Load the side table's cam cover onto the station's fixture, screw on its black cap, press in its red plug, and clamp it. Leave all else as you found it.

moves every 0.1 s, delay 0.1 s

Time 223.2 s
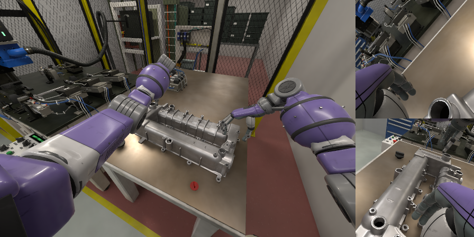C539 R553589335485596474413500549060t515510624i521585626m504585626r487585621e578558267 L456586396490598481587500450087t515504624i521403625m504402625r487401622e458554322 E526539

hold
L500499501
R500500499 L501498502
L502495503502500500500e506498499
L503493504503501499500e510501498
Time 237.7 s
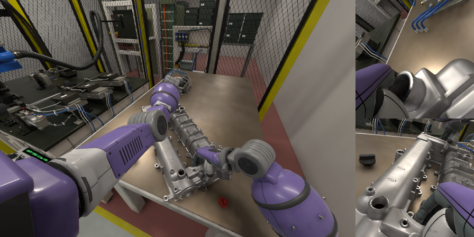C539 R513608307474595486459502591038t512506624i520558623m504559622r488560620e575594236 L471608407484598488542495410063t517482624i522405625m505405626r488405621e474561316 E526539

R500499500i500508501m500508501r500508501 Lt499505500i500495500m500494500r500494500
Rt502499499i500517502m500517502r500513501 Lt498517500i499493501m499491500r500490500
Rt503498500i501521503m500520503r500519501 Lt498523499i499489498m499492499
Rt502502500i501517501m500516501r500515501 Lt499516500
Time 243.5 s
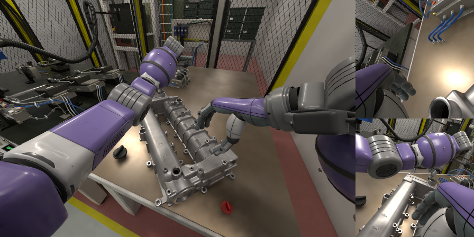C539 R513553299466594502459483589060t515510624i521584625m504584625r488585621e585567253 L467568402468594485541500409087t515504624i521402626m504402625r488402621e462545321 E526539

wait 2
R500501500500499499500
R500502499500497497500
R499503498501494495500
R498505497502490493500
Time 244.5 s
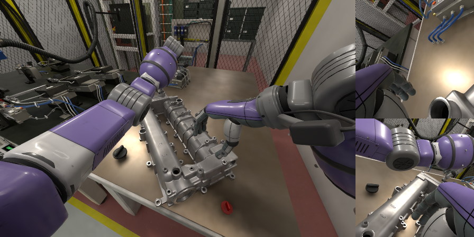C539 R513556297481598500439488579060t515510624i521584625m504584625r488585621e585564255 L467568402468594485541500409087t515504624i521402626m504402625r488402621e462545321 E526539

R500510494504474485500e501486506
R501510494504471484500e501485507
R502510495504468484500e499483509
R503509495504466484500e499483509
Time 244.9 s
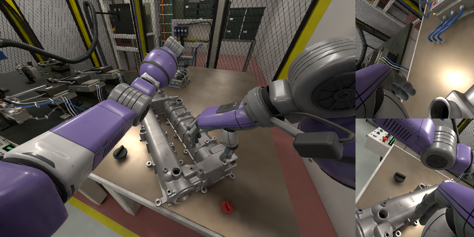C539 R514560295502600503414501551060t515510624i521584625m504584625r488585621e585559258 L467569402468594485541500409087t515504624i521402626m504402625r488402621e462545321 E526539

R503508495504464486500e499483508
R504507496503462487500e498481508
R505506497503460488500e498480508
R505505498502459490500e498479507
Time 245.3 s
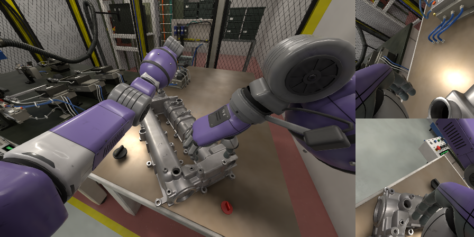C539 R516564294519597515402520501060t515510624i521584625m504584625r488585621e585551261 L467568402468594485541500409087t515504624i521402626m504402625r488402621e462545321 E526539

R505504499501460492500e497479507
R505503499500459494500e496478507
R504503499498460496500e497479506
R504501499498460498500e497478505
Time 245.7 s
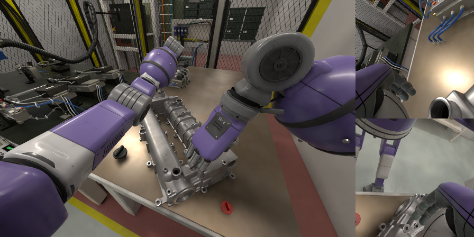C539 R518566294518594528421531447060t515510624i521584625m504584625r488585621e584543264 L467569402468594485541500409087t515504624i521402626m504402625r488402621e462545321 E526539

R503500499497462500500e497478504
R503499499496463502500e496478504
R502498499495466504500e496480503
R501497499495468506500e497482502
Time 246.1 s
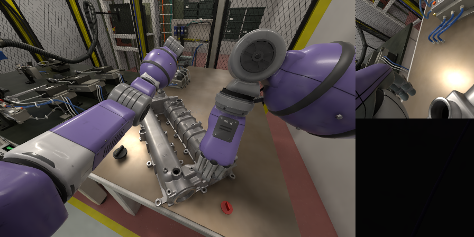C539 R519566293502595530463528412060t515510624i521584625m504584625r488585621e582533266 L467568402468594485541500409087t515504624i521402626m504402625r488402621e462545321 E526539

R501496499495469507500e496481502
R501496499495472508500e497483501
R501495499495475508500e496482501
R501495498495479508500e497485500
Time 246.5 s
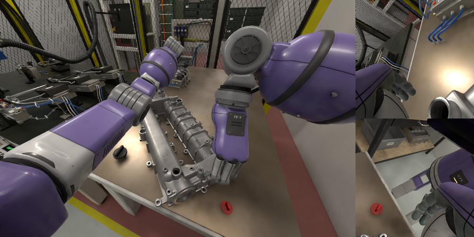C539 R518564292480596519503520402060t515510624i521584625m504584625r488585621e581525267 L467568402468594485541500409087t515504624i521402626m504402625r488402621e462545321 E526539

R500494498496481508500e497487500
R500495499496484508500e497488500
R500496499496486508500e497489500
R500495499498489507500e498489499
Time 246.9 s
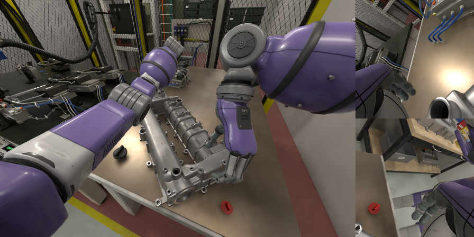C539 R518562291466594504529515405060t515510624i521584625m504584625r488585621e580520267 L467569402468594485541500409087t515504624i521402626m504402625r488402621e462545321 E526539

R500496499498492505500e499493499
R500497500499494504500e500496499
R500499500499496502500
hold
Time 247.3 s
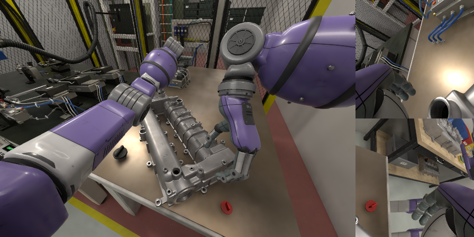C539 R518560290458591497540515409060t515510624i521584625m504584625r488585621e579517267 L467569402468594485541500409087t515504624i521402626m504402625r488402621e462545321 E526539

hold
hold
R498509504 L500506500
R496517508 L500513500500500501500
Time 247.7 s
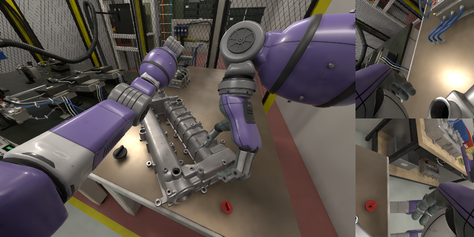C539 R518560290458590496541515410060t515510624i521584625m504584625r488585621e579516267 L467568402468594485541500409087t515504624i521402626m504402625r488402621e462545321 E526539

R495525512e493513507 L501518500
R495528514500500501500e491513508 L501520500
R495532512e492516507 L500522499
R496534508e494518506 L500523499
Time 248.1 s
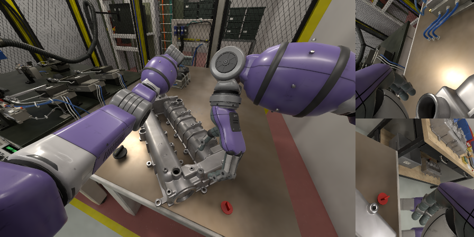C539 R515571295457590495541515410060t515510624i521584625m504584625r488585621e576522269 L467576402467593485541500409087t515504624i521402626m504402625r488402621e462549320 E526539

R498535504e498519503 L500522500
R499533501e499517502 L500521500
R500528500e499514501 L500517500
R500524500e500512500 L500516499
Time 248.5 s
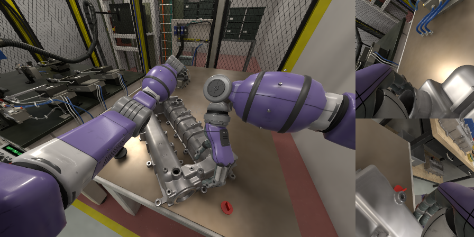C539 R515585297457590495541515410060t515510624i521584625m504584625r488585621e574529271 L467585401467593485541500409087t515504624i521402626m504402625r488402621e462554319 E526539

R500519500 L500512500
R500513500 L500509500
R500506500
hold
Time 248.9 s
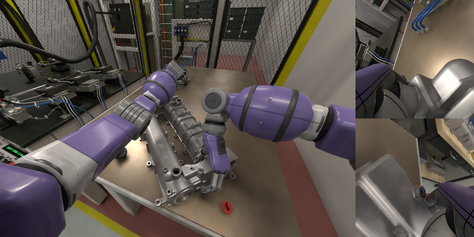C539 R514592297457590495541515410060t515510624i521584625m504584625r488585621e574533271 L467590401467593485541500409087t515504624i521402626m504402625r488402621e461556318 E526539

L500500500
hold
Rt500503500i500497500m500497500r500497500 Lt500496500i500502500m500503500r500503500
Rt500505500i500495500m500495500r500495500 Lt500494500i500504500m500505500r500506500
Ri500495500m500495500r500495500 Lt500494500m500505500
Rt500504500i500495500m500495500r500495500 Lt500494500i500503500m500505500r500506500
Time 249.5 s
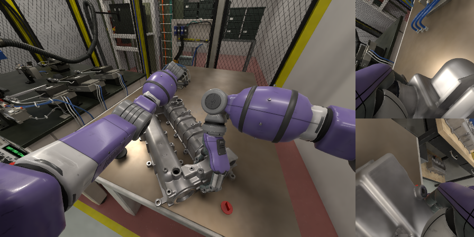C539 R515592297457590496541515410053t515513624i521580625m504581625r488581621e574534271 L467590401467593485541500409079t515499624i521405626m504406625r488406621e461556318 E526539

Rt500499500i500495500m500495500r500495500 Lt500494500i500503500m500505500r500506500
Ri500495500m500495500r500495500 Lt500494500i500503500m500505500r500506500
Ri500495500m500495500r500495500 Lt500495500i500503500m500505500r500505500
Rt500501500i500499500m500499500r500495500 Lt499500500i500503500m500505500r500505500
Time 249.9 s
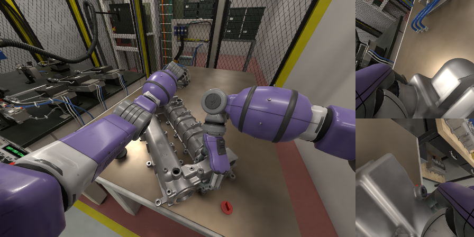C539 R515592297457590495541515410048t515513624i521576626m504575626r488575622e574534272 L467590401467593485541500409068t515494624i520409626m504412625r488413621e461556318 E526539

Rt501519497i500491498m500496498r500496500 Li501503500m500505500r500505500
Rt503537491i500482496m500491497r500496499 Lt500501500i501503500m500505500r500505500
Rt504545483i500473491m500486495r500492498 Li500504500m500505500r500505500
Rt504535487i499472491m501485495r500491498 Li500504500m499500500r500499500
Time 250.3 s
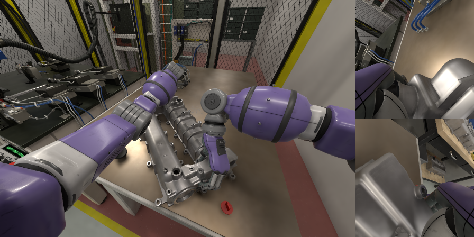C539 R514592297457590495541514410035t515525622i521574625m504574625r488573622e574534271 L467590401467593486541500409065t515495624i521413626m504418625r488418621e462556318 E526539

Rt504536486i499469490m501482495 Li500504500m500499500r500499500
Li500504500
Rr501491498 Li500504500
Li500505500
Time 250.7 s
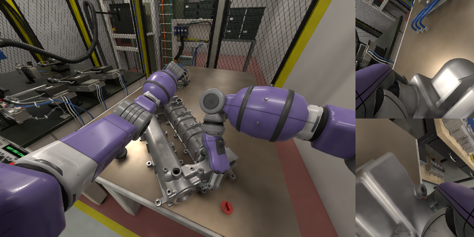C539 R515592297458590493542513410033t515525623i521573625m504573625r487572622e573534272 L467590401467593485541500409063t515495624i521417626m504417625r488418621e462556318 E526539

Lt500489500m500503499r500501500
Lt501470497i499514498m500508498r500504500
Lt503454490i499524495m500513497r500506500
Lt504450486i499527494m500514497r500507499
Lt504450485i499529493m500516497r500507499
hold
Li500529493r500507499
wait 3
R500500503 L501500498
R499500506 L502500495
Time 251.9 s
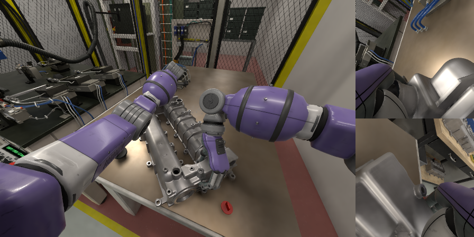C539 R514592297458591493542513410033t516525623i521573625m504573625r488572621e573534272 L467590401468593485541500409058t515492624i521419626m504419625r487419621e462556318 E526539

R498500508 L504500493
R497500509 L504500493t503453486i499531493m501518496
Rt504537484i499470491m500483495r500493498 L504500494t504453485i499531493m500518496r500507500
hold
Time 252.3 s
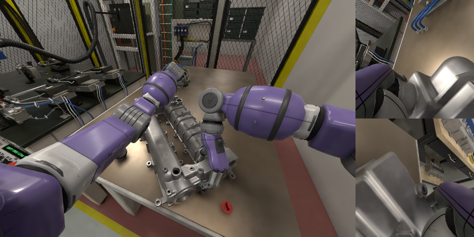C539 R514592297458590493543512410033t515528623i521576626m504575626r488574622e572534273 L467590400467593486541501409057t516487624i522415626m504415626r487415622e460558318 E526539

Lm500520496r500507499
Ri499468490m501481494r501492498
hold
R497501508 L504500494
R496500509r500493498 L504500493
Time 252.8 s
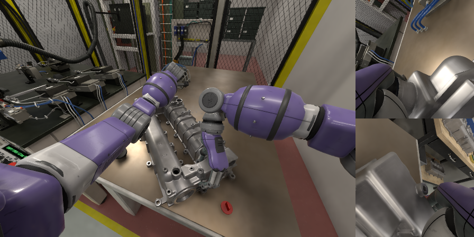C539 R514592298458590493542513410033t515529622i520578626m503577626r488576622e571534273 L468590400467593486541501409057t516486624i522414625m504413626r488413621e460558318 E526539

L504501493
R496500508r501493499 L504501493r500508500
R496500508 L505501493
R496500509 L505501493
L505501492r500507500
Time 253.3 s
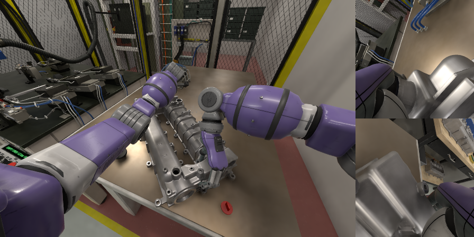C539 R514592298458590492543512410033t515532622i520580626m503580626r487579622e571534273 L468590399467593486541500409057t516484624i522412625m504412626r488411621e460559317 E526539

hold
R496500508
Rt505530485r501492498
R496500509 L505501492
hold
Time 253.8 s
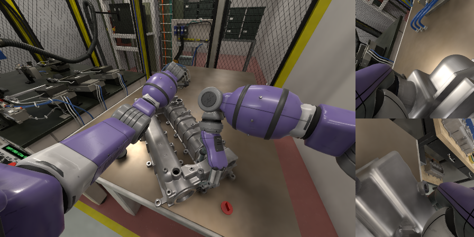C539 R514592299458590492543512410033t515533622i519581626m503581626r487580622e570534273 L468590399467593485541500409057t516483624i522411625m505411626r488410621e460559317 E526539

Rr500493499
R496500508
hold
R496499508 L505499492
R496497508 L505498492
R496494508 L506495492
R496491508 L506492492
R496488508 L506488493
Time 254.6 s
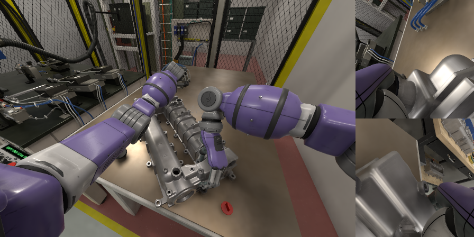C539 R514592298458590492543512410033t515534622i520582626m503582626r487581622e570534273 L467589398467593485541500409057t517483624i522411625m505410626r488410621e460559317 E526539

R496484508 L507484493
R496481507m501474493r501493499 L508481493
R496480506 L508480493
R496481506 L508483492r500507500
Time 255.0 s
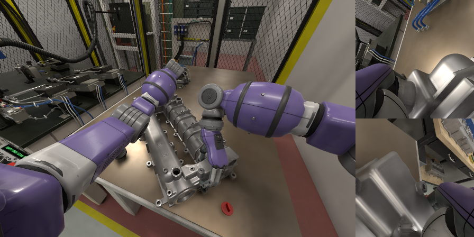C539 R514590299458591493543513410033t516535621i520584626m505584628r487582622e571533272 L467587398468593484541499409057t517482624i522410625m505410626r488410622e460558317 E526539

R496482506 L507484492
R496484506 L507487493
R496485507r500493499 L507487493
hold
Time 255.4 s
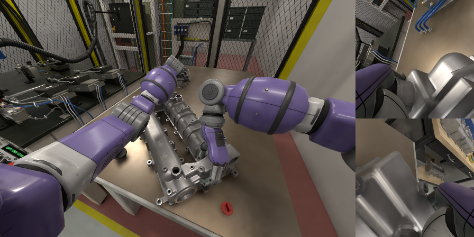C539 R514587299458591494543513410033t517536621i521584626m505584628r488583622e571532272 L467584398468593484542499409057t517482624i522409625m505409626r488409622e460557317 E526539

L508490492
hold
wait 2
R495487507 L507490493
R493484507 L506488493
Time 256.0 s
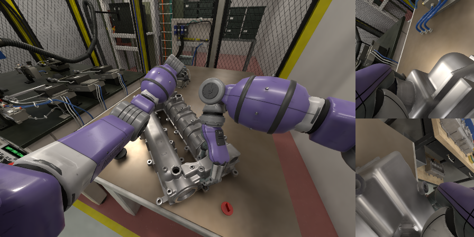C539 R514587299458591494543513410033t517536621i521585626m505585628r487584622e571532272 L467583398468594484542499409057t517481624i522409625m505409626r488409622e460557317 E526539

R491480507501503502500 L505484493501501501500
R489476506 L504480494
R488473507501503502500 L504476495500502502500
R486470507501504503500 L503474495
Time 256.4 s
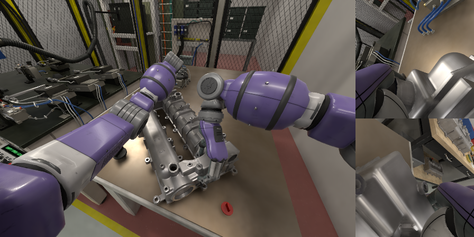C539 R511583299458590494542513410033t517537621i521585626m505585628r487584622e570530273 L466580398468593484541499409057t517481624i522409625m505409626r488409622e459555318 E526539

R482468507500504503500 L499473496500502502500
R476467508500505503500 L495472497500503502500
R471470508501505503500r500493499 L492473499500503502500
R468475507501506503500 L489477500501503502500
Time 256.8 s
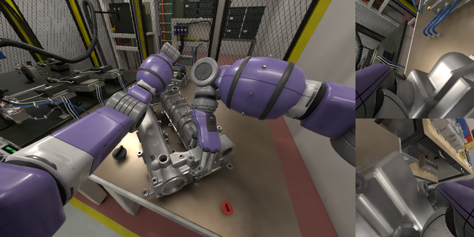C539 R505574300456590493539512409033t517537621i521586626m505586628r487585622e566527274 L462573400466593484538497407057t518481624i522408625m505408626r488408622e459550319 E526539

R467479506501506503500 L488480500501504502500
R467481506501506502500 L486482501501504502500
R466482506501506502500 L485483501501504502500
R466483506500506502500 L484484501502503502500
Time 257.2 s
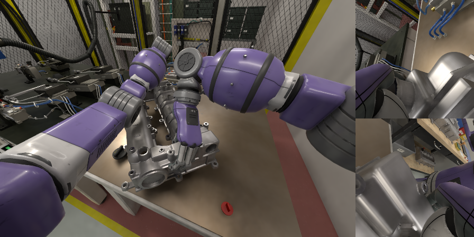C539 R492570301455589496534513407033t517537621i521586626m505585628r487584621e558526277 L455569403464592484533497406057t518481624i522409625m505409626r488408622e455547320 E526539

R468484505500505503500 L485484501502503502500
R470485505501505503500 L487484501502503502500
R474486505501505502500 L489485500502503502500
R479486505501505502500 L492485498
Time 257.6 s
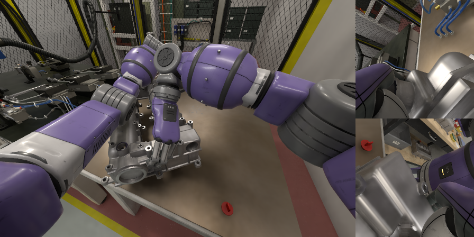C539 R479568302454589497530513405033t518537621i521585626m505585628r487584621e547526279 L448567406462592486529497404057t518481624i523409625m505409626r488408622e451545321 E526539

R484486505 L494486497502501501500
R487487506501504502500 L496486495502501501500
R492488506 L499488494
R496489506 L502489493501500502500
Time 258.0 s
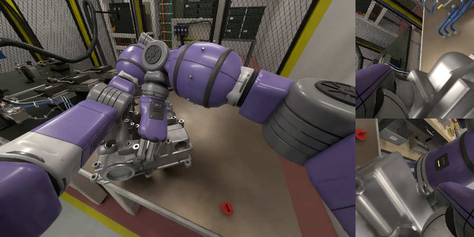C539 R473567302454589498528513405033t518537621i521586626m505585628r487584621e541526280 L443566407462592487527497404057t518481624i523408625m506408626r488408622e449545321 E526539

hold
hold
Rt502524487r501494500
Rt502522488r501494500 Lr500507500
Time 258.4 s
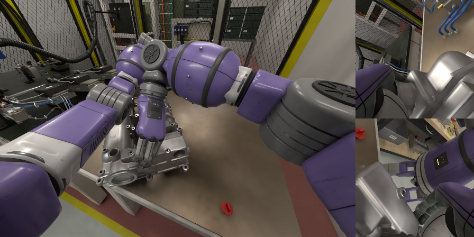C539 R472566303452588500526514404003t518552614i520568625m505571625r487578621e540526280 L443566407461591487526498404058t519481624i522408625m505409626r488410622e448545321 E526539

Rt501510496i500479492m500488497r500494500 Lm500523495r500507500
Ri500478492r500495500 L501499498500500500500
Rt502512494i501478492m500494500r500495499 L500500498r500507499
Rt503516491i503477490m500494499r500495499
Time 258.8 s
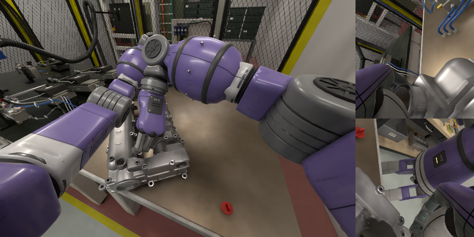C539 R472564305452588500525514404000t517553615i517558623m505553621r488570621e539525280 L443568406460591487526498403058t521485625i522412625m504413626r488415622e448547321 E526539

R501499498t502517490i500476489m500493499r500495499
Rt501519489i496476489m500495499 Lr500507500
Rt496481508i500503501m499508505r500503502 L503487499
Rt497486508i501499501m499504505r500499502
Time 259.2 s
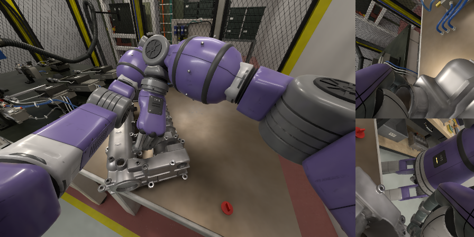C539 R472564305452588500525514404000t518553616i521558625m505547620r488565620e539525280 L443568406460591487526497404058t521486625i522413625m504414626r487416622e448548321 E526539

Ri501498501
Ri500497501r500495500
Rt500501500i500495500r500495500 E501500
Rt500502500i500494500r500495500 E515491
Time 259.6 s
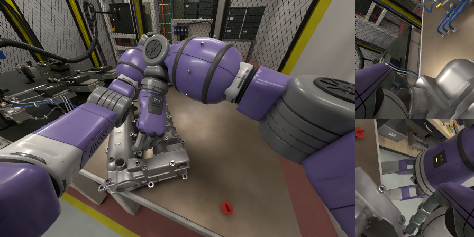C539 R472564305452588500525514404000t515539624i522556626m504551625r488563622e539525280 L443567406460591487526498403058t521488625i522414625m504415626r487417622e448547321 E526539

Rr500495500 Lr500507499 E543474
Rt500502501i499497499r500495500 E578451
Rr500495500 E609432
Rt500501500i499497499m500499500r500493500 E627420
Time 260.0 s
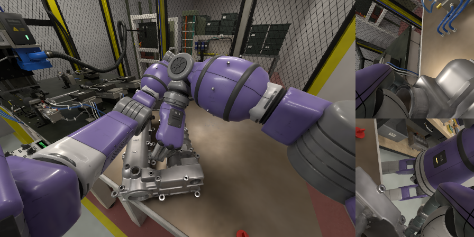C532 R488567307453588509506514401000t515541624i521552626m504551625r488557622e549528270 L479569411459591496506498400058t521488625i522415625m504416626r487417622e467550327 E537532

Rt501503499i500496499m500498500 L501492498 E629419
E616428
E588445
E552468
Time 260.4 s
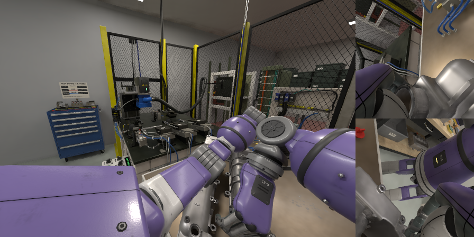C513 R528575298464588532456514411000t515541624i521551626m504550625r488551622e563535236 L574577394462591517456498410058t521488625i522415625m504416626r487418621e521558327 E567513

hold
hold
hold
hold
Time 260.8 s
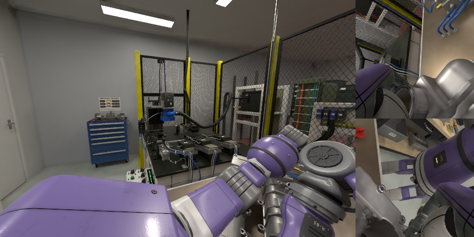C509 R537577294468588536445514418000t515541624i522551626m504550625r488551622e563537227 L594579382464591522445498417058t521488625i522415625m504416626r487418621e533559323 E574509

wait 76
E494504
E472517
E440537
E406558
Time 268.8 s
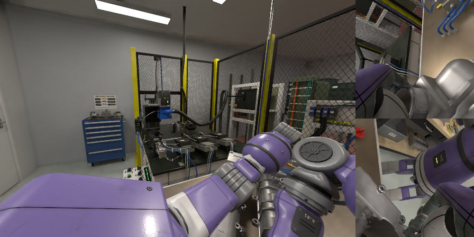C511 R533576296466588534449514415000t515541624i522551626m504550625r488551622e563536231 L585578388463591520449498414058t521488625i522415625m504416626r487418621e528559325 E571511

E381574
E371581
E375578
E396565
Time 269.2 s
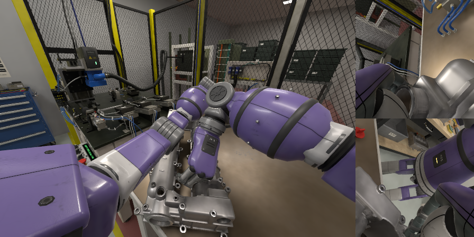C528 R497569306454588515495514401000t515541624i522551626m504550625r488551622e553529263 L500571412458591500495498400058t521488625i522415625m504416626r487418621e478551330 E544528

E430543
hold
hold
hold
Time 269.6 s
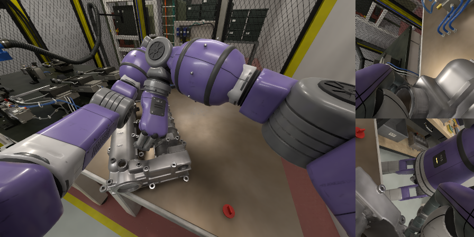C539 R473564305452588500524514404000t515541624i522551626m504550625r488551622e540525280 L445566406460591488525498403058t521488625i522415625m504416626r487418621e448547321 E526539

hold
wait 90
R502500499t500501499i499499499m500501500r499501500 L501496499
R504501499500499499500t500491501i500510502m500512502r499511502e501494499 L501498500
R505501498499499499500t500475501i501527502m500526502r499526502e500493500 L501502501500499501500
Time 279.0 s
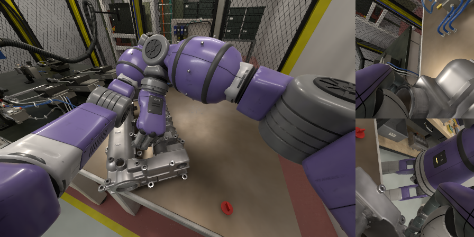C539 R472564305452588500525514404000t515541624i521551626m504550625r488551622e539525280 L443567406460591488526498403058t521488625i522415625m504416626r487418621e448547321 E526539

R506499496499499499500t500468500i500533500m500529500r500528500e502493500 L501504502
R507499495498499498500i499522498m501519498r501519499 L501507503500499502500
R507499495i499512498m500514498r501511498 L501508503500499502500
R507500496499499498500r500508499 L501510503501499502500
